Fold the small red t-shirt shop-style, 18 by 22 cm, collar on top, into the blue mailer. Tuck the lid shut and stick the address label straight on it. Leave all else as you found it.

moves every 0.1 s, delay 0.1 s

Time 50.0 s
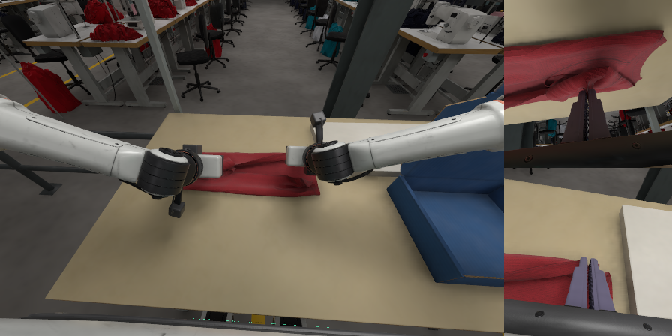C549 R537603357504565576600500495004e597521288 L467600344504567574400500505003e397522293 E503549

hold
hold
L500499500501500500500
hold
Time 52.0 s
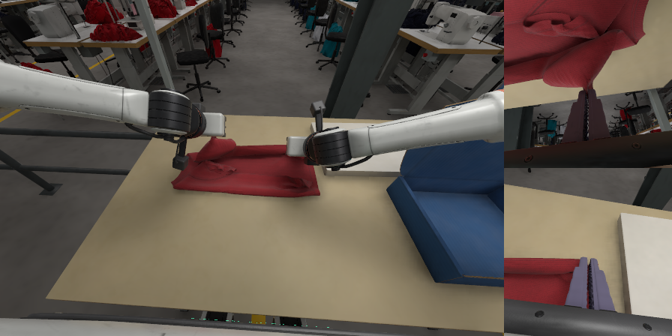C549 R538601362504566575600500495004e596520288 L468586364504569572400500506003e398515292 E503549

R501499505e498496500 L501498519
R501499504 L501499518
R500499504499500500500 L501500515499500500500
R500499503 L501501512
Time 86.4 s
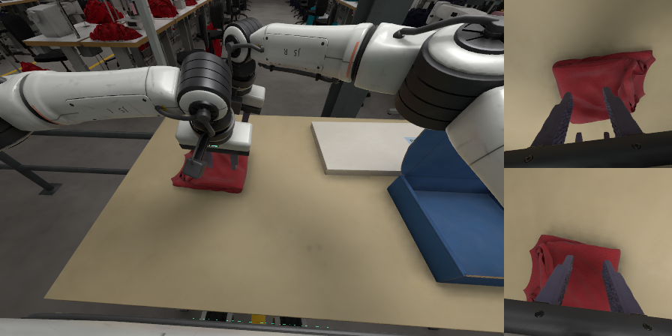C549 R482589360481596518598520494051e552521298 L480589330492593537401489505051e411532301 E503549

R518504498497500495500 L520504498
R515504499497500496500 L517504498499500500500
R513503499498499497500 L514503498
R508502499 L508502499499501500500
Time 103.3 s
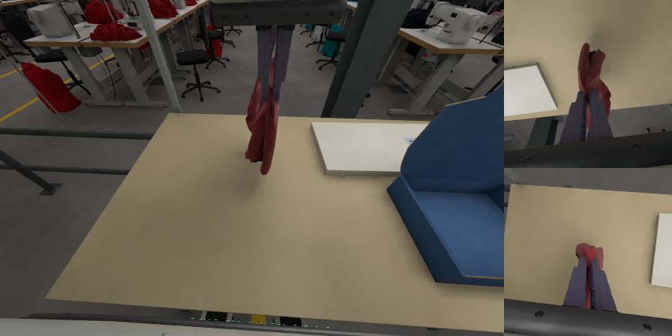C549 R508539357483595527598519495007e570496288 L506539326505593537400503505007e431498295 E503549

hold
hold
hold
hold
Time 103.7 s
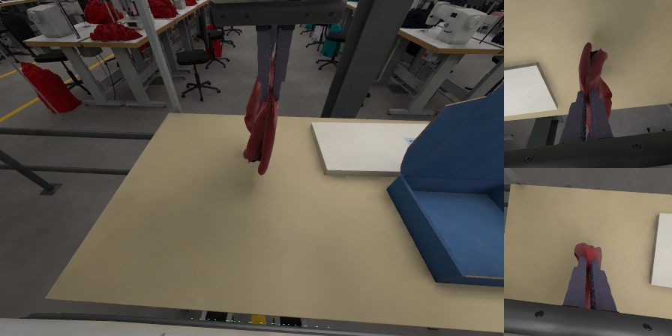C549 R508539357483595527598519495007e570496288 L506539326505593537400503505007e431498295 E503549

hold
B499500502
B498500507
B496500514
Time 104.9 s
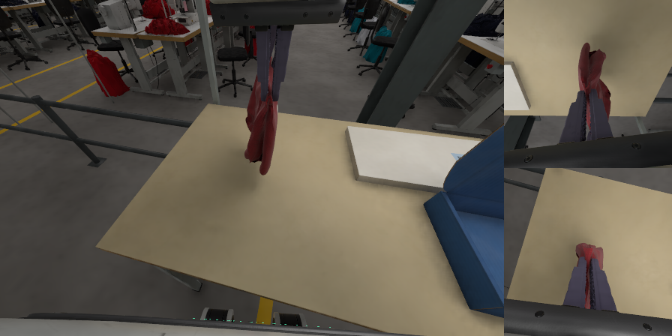C549 R507539357483595527598519495007e570496288 L506539326505593537400503505007e431498295 E503549

B482499565
L499500499500499500500 B481499570
B480499574
R499500500 L499499500 B479499576
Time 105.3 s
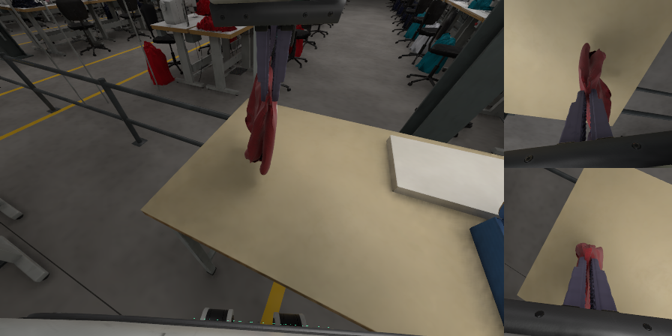C549 R507539357483595527598519495007e569496288 L506539326505593537400503505007e430498295 E503549

B478498578
B477498581
B477498582
B477498583
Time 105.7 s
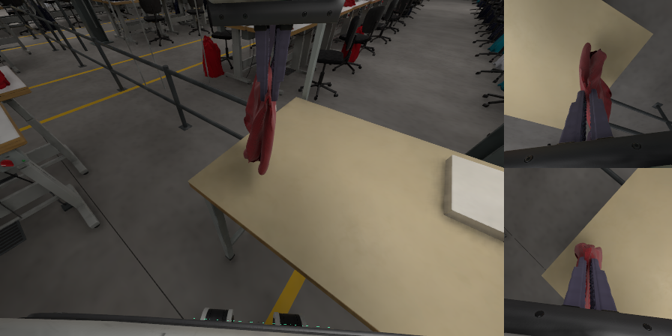C549 R507539357483595526598519495007e569497288 L506539326505593537400503505007e430498295 E503549

B477498583
B477499582
B477499581
B478498580
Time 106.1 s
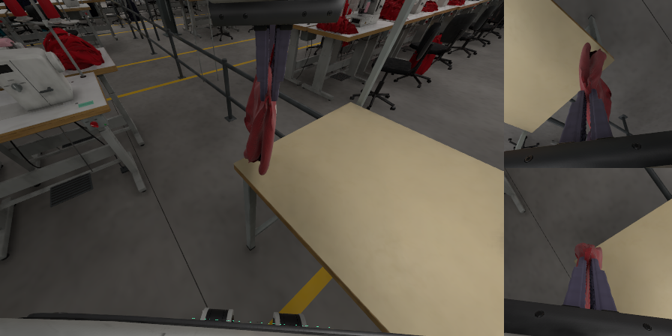C549 R507539357483595527598519495007e569497288 L506539326505593537400503505007e430498295 E503549

B478498578
B479499575
B480499572
L500500500 B481499569
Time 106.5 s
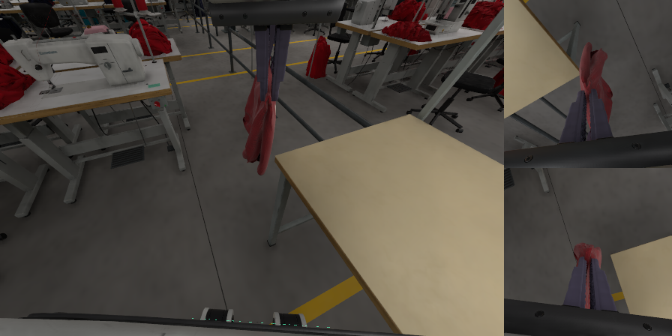C549 R507539357483595527598519495007e569497288 L506539326505593537400503505007e430498295 E503549

B482499565
B483499560
B485499554
R501500500 L501500500 B486499549
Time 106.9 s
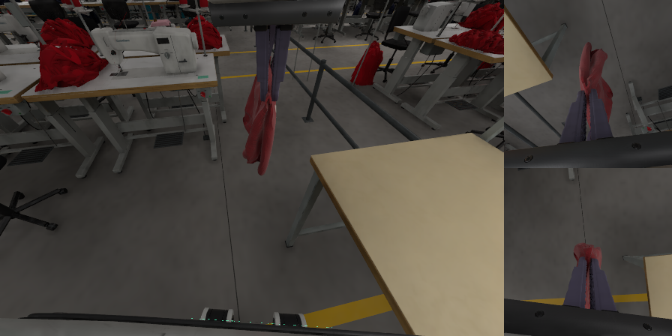C549 R507539357483595527598519495007e569497288 L506539326505593537400504505007e430498295 E503549

B488499544
B489500538
R501500500 B491500531
B493500525
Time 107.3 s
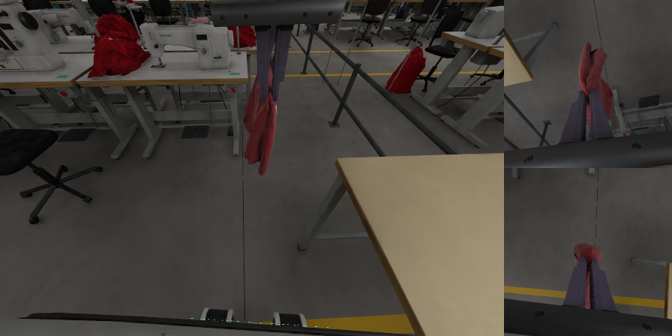C549 R507539357483595527598519495007e569497288 L506539326505593537400503505007e431498295 E503549

L501500500 B495500519
L501500500 B497500512
R501500500 L501500500
B495500500
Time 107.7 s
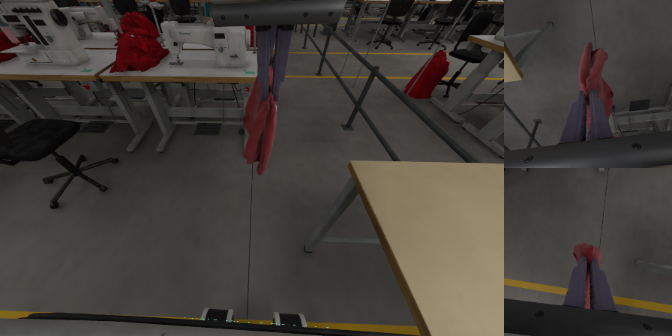C549 R507539357483595527598519495006e570497288 L506539326505593538400503505007e431498295 E503549

B486500499
B475500500
B465500501
B456500500
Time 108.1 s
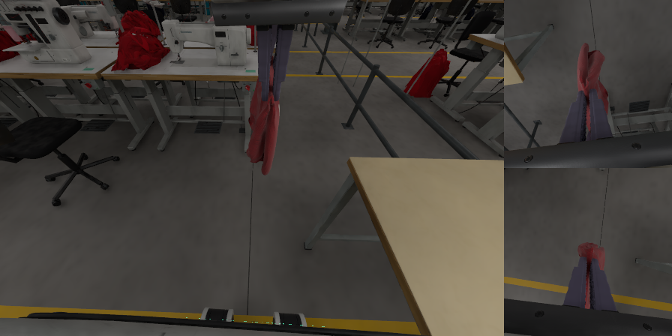C549 R508540357483595526598519495006e570496288 L506539326505593537400503505007e431498295 E503549

B448500500
B442500500
B438500500
B435500500
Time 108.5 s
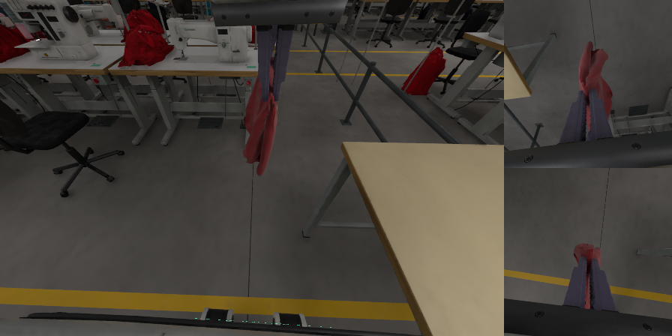C549 R508539357483595527598519495006e570497288 L506539326505593537400503505007e431498295 E503549

L500500500500500500500 B434500500
B435500500
B437500500
B441500500
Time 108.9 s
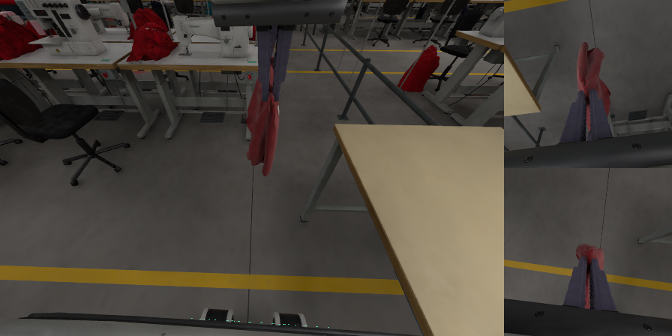C549 R508539357483595527598519495006e570497288 L506539326505593537400503505007e431498296 E503549

B447500500
B454500500
B463500500
B472500500
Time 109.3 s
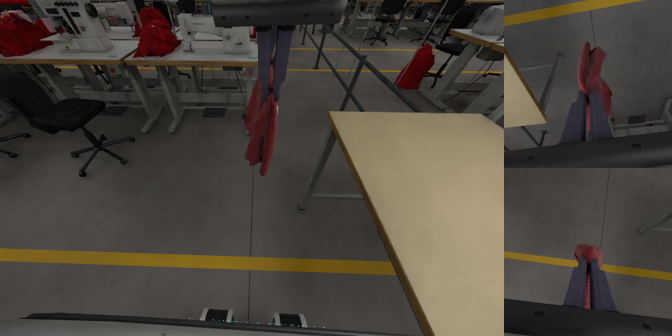C549 R508539357483595527598519495006e570497288 L506539326505593538400503505007e431498296 E503549

B482500500
B492500500
B499500497
B501500491
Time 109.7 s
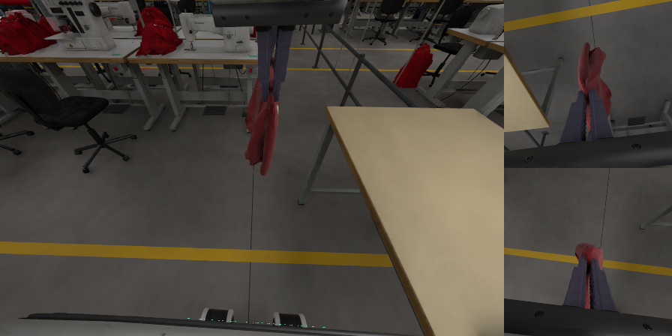C549 R508539357483595527598519495006e570497289 L506539326505592538400503505007e431498296 E503549

L500500500 B501500484
R500499499 B500500478
R501499500 B499500471
L501500500 B499500464
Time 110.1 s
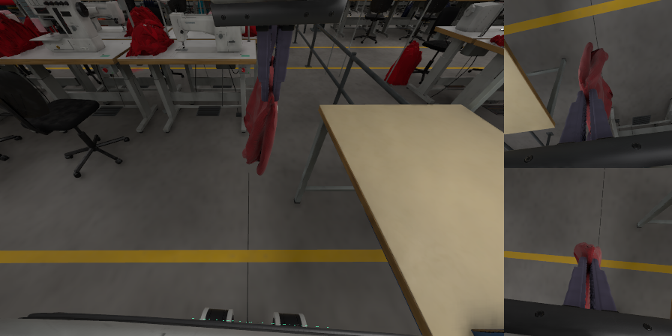C549 R508539357483595527598519495006e570497288 L506539326505593537400503505007e431498295 E503549

B500500458
B500500453
B500500448
R501500499 B500500442
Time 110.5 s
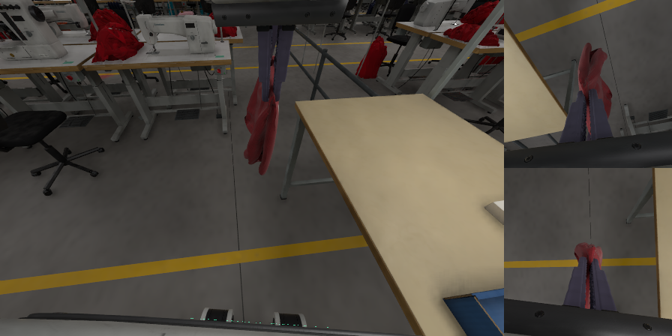C549 R508539357483595527598519495006e570496288 L506539326505593537400503505007e431498295 E503549

B500500437
L501500500500501500500 B500500433
B500500429
B500500426
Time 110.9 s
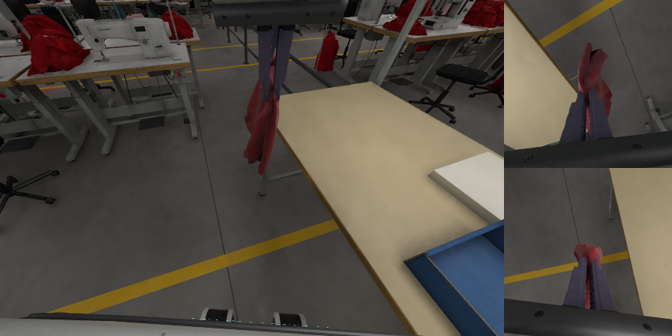C549 R508539357483595527598519495006e571496288 L506539326505593537400503505007e431498295 E503549

B500500423
R500500500500501499500 B500500421
B500500419
B500500418
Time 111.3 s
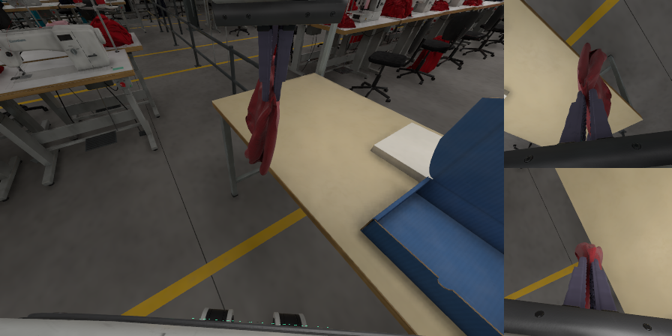C549 R508539357483595527598519495006e570496288 L506539326505593537400503506007e431498295 E503549

L501499499 B500500417
B500500417
B500500417
B500500418
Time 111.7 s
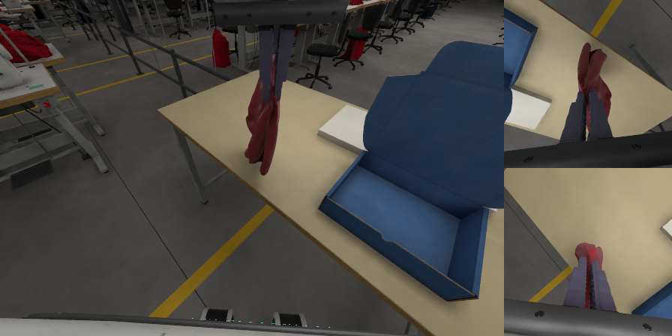C549 R508539357483595527598519494006e570496288 L507539326505593537400503505007e431498295 E503549

B500500420
B500500422
B500500425
B500500428
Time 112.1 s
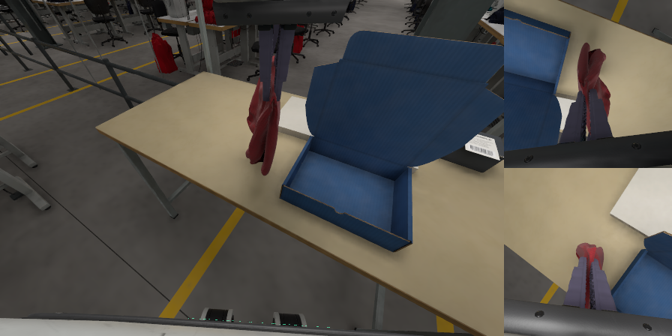C549 R508539357483595527598519494006e570496288 L507539326505593537400503505007e431498295 E503549

L499500500 B500500432
B500500436
B500500441
B500500445
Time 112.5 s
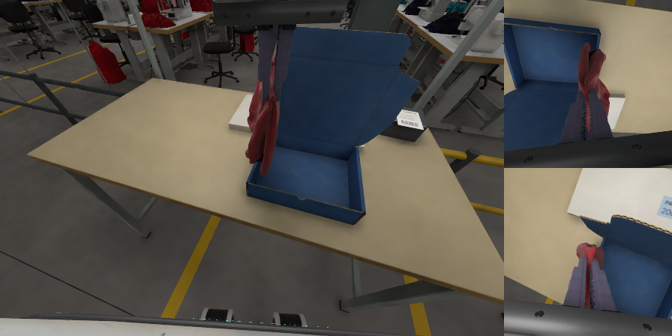C549 R508539357483595527598519494006e570496288 L506539326505593537400503505007e431498295 E503549

B500500450
B500500456
R499500500 B500500463
B500500469
